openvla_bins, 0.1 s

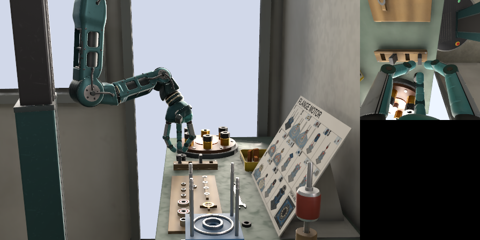R -2 93 1495, 2 97 23, -87 -10 49, 23, tips 0 -20 153, 17 10 152, -17 10 152. Camera 505, -2 -97 -23

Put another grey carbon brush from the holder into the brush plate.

128 130 129 128 128 128 40 128 128 128 128 128 128 128 128 128
